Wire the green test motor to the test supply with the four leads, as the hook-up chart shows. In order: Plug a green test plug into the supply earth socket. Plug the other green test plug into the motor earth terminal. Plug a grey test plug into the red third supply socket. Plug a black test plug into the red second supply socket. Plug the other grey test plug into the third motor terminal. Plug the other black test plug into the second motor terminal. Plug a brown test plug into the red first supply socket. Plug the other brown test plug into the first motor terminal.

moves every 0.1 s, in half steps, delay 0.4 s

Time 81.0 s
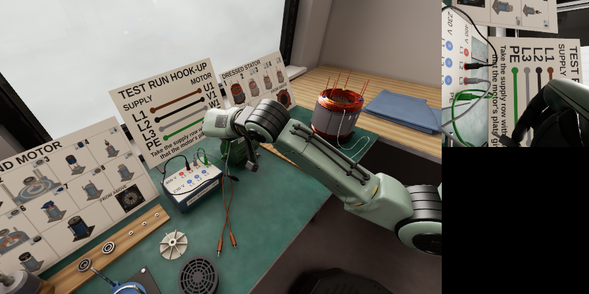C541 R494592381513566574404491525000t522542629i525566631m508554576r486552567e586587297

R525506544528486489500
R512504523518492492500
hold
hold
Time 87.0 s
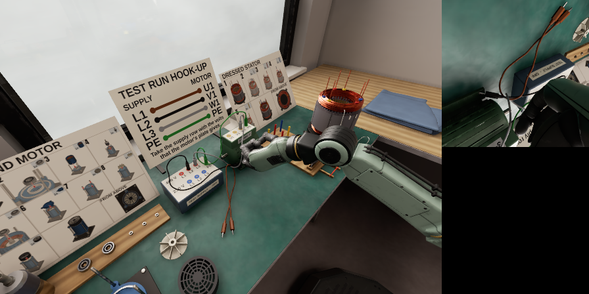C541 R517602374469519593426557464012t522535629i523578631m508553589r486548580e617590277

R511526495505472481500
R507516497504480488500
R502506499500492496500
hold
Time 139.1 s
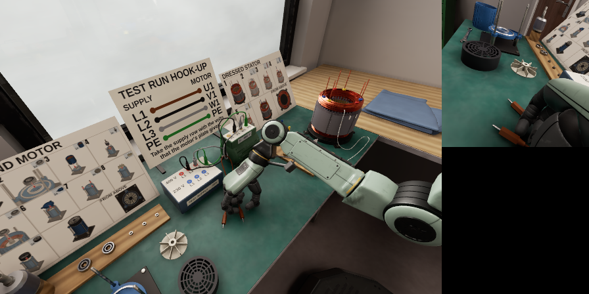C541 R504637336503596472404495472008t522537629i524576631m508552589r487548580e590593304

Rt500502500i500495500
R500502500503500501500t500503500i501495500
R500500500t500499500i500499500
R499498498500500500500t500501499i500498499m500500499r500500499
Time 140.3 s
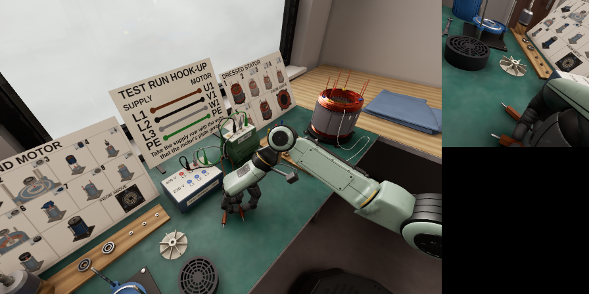C541 R502636335498598481401496486000t523542628i525567630m508552586r487548576e595595297

R480472510516508508500
R493490503m500501497r500501497
hold
hold
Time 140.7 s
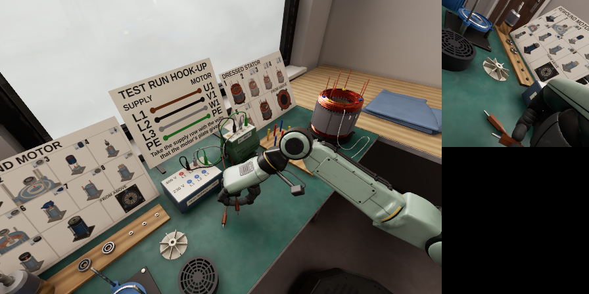C541 R499629337488599503401488495000t523543628i525567631m508553581r487549573e602596290

R480484510514500498500m500501499r500502499
R460466519531502496500
R452462520535504496500
R448466521535502496500
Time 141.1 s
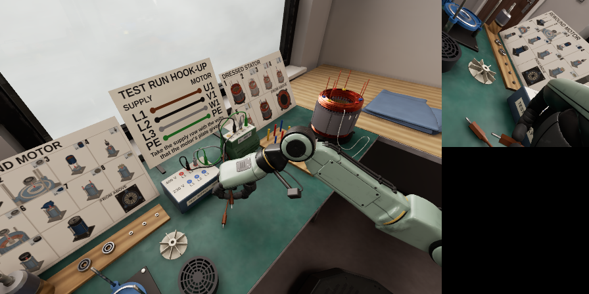C541 R495623339483598514401483498000t523543628i525567631m508553577r487550569e602596289

R448472521535502496500
R446474522535502496500
R445478523535502496500
R445480523535504496500
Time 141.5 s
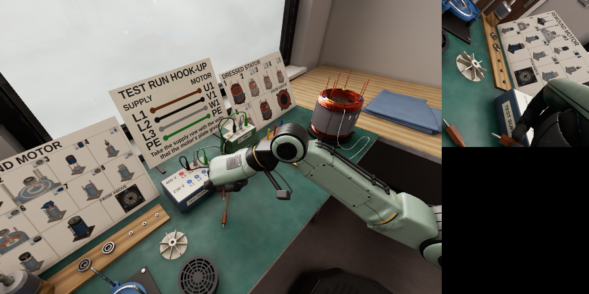C541 R488617344485594531401485497000t523543628i525567631m508554575r487552568e597596291

R445484523535504496500
R445488525535502496500
R446492531535502496500
R449494534535502496500
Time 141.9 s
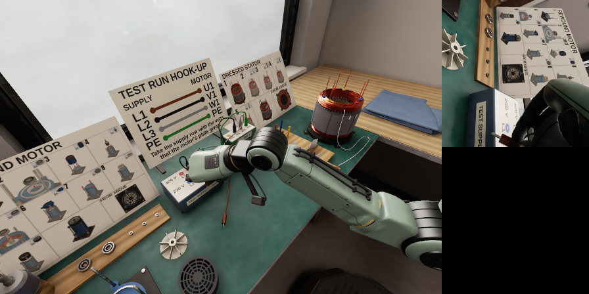C541 R476611350489583555401490495000t523543628i525567631m508554575r487552568e587594293

R455500534535502496500
R463504530535502496500
R472506527535502496500
R479506524533500497500
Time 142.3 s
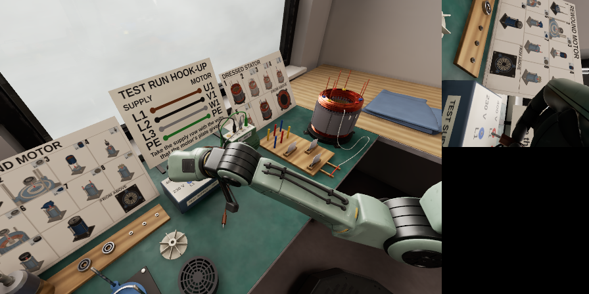C541 R465608356493568573400494496000t523543628i525567631m508554575r487552568e577591294

R491506515521500498500
R500504504
hold
hold
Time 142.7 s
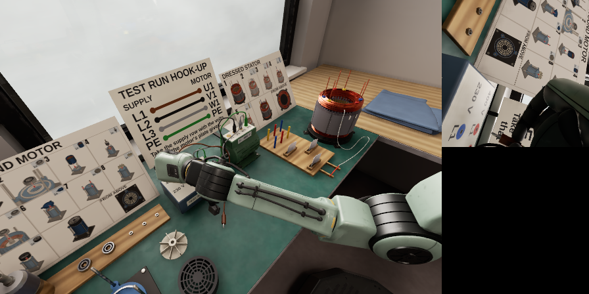C541 R456606363497546589400499497000t523543628i525567631m508554575r487552568e570588294

hold
hold
Rt500504499i502493496
R500508500507500501500
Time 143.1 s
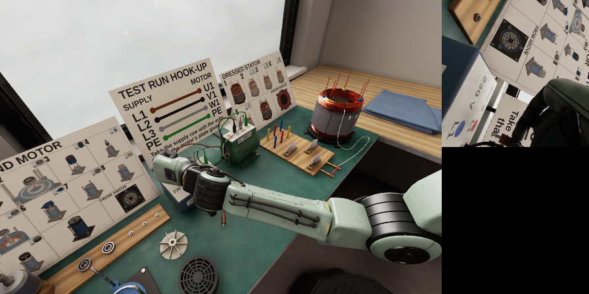C541 R454606366498534594400500497000t523543628i525567631m508554575r487552568e569588294

R500522496520500501500
R499530492522498500500
R500526494512498502500
R499518498
R500516500
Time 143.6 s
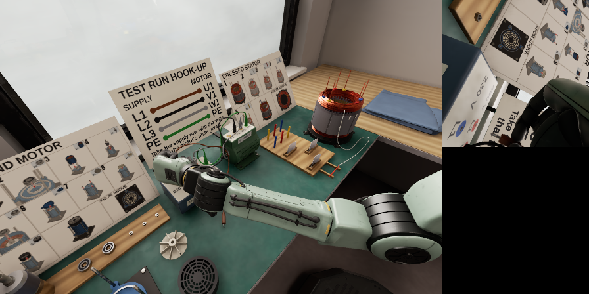C541 R454607366498532595400500498000t523542629i525566631m508554575r487552568e569588294

R500512500
hold
hold
hold
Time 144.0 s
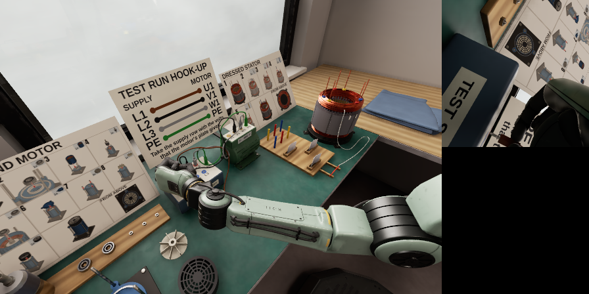C541 R454612365497523597400499497000t523542629i526566631m508554575r487552568e570589293

R503512501499506498500
R503520501499514498500t502511495i501489493m500499502r500499501
R501524502499524498500t503518491i503483488
R498520501500532500500t504522488i504480485
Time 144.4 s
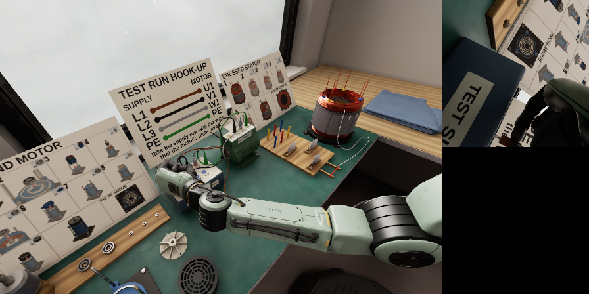C541 R454613365497523597400499497000t522542629i526566631m508554575r487552568e569588293

R498522501500536500500t505523488i505479485m500500499
R501524502499534498500r500500499
R501522502497530497500t506522488i505478484
R501516502497526499500
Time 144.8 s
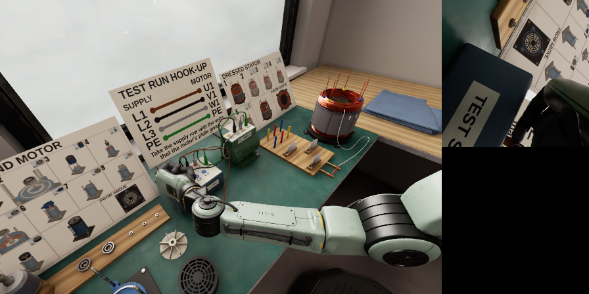C541 R454616365507523597400499507000t521543629i525566631m508553577r487551568e564586293

R501518502499524498500t506521488i505479485
R501514502499518498500t503510495i502489494
R501506502t501500500i500499500
R501504502t501499500i500501500
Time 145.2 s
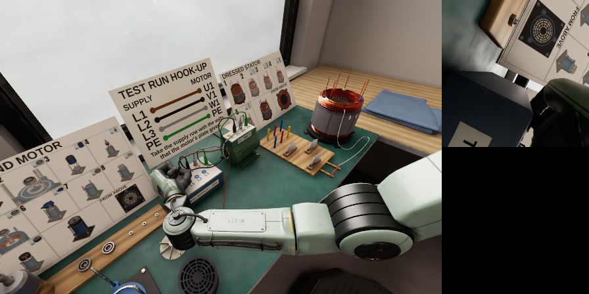C541 R454617365528522593404499529000t520544629i525566631m508553576r487551568e548576293

R501502502
R502498504494500502500t501499500i500502500
R502492504487500505500t500498500
R502482504482502508500t500495500i499506500m500500501r500500501
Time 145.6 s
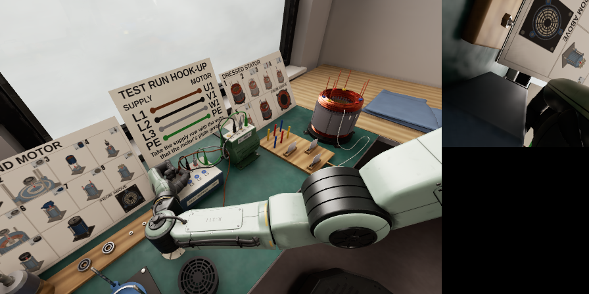C541 R454618365541523588409499542000t519543629i525566631m508553576r487551568e538567293

R503470501478502509500t501492501i499508500m500499507r500498506
R502468499479500511500t502494499i499506499m500498509r500499506
R502482499488500507500t502499499m500499509r500499507
R500494500496500502500t501502499m500500506r500499506
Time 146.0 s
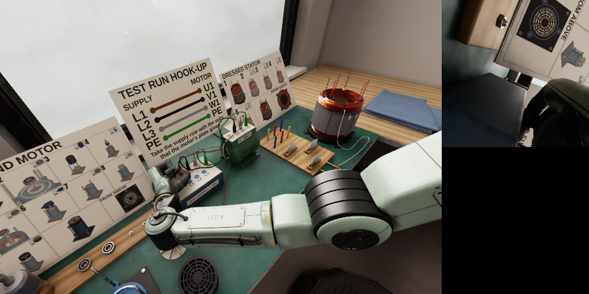C541 R454618365541526587409499542000t520541629i525568631m508553576r487551568e540570293

Rt501503500m500501504r500499505
Rr500499503
R499498498496500502500
R498492490483498507500m500500501
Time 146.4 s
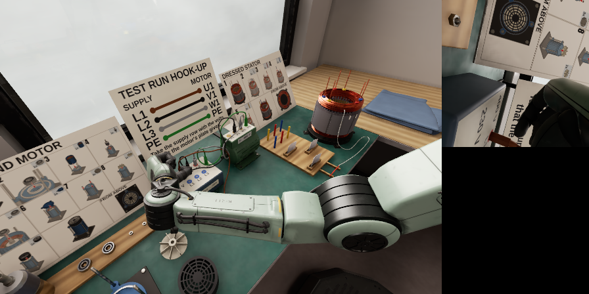C541 R455613365539543582410500543010t521534629i524575631m508552585r487550574e545574294

R499486481470496510500
R502482473466496512500
R511484469466496512500
R528490469464496513500
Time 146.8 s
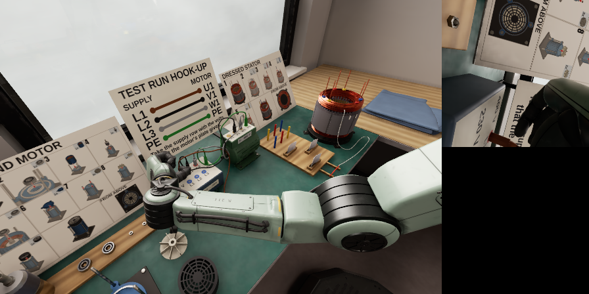C541 R454612365538544581410500543008t522537629i524575630m508552589r487548579e545574294

R542496472464498513500
R551502477466498512500
R555508482466498512500
R557514485464498513500
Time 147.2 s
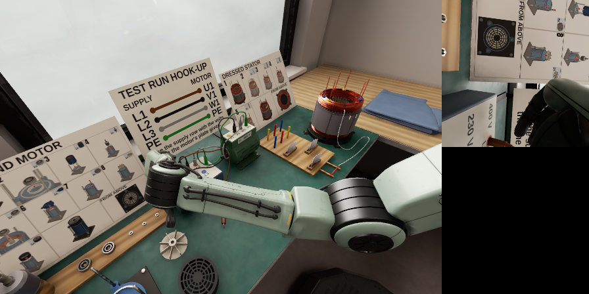C541 R455610359531565569408502539007t522537629i524575630m508552589r487548579e550578295

R556518488464498513500
R554522491463498511500
R553526491463498511500
R553528491465498510500
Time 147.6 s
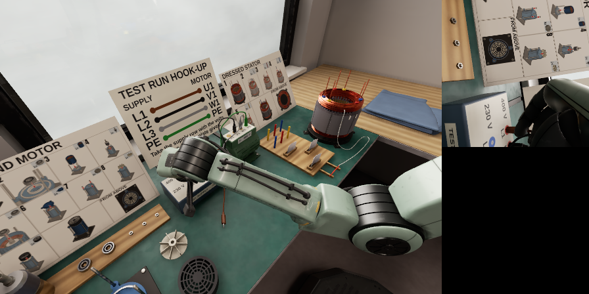C541 R465611352521584550407503536007t522537629i524575630m508552589r487548579e562585296

R552530489466496512500
R550532490464496513500
R547532489464498513500
R543534489464498513500
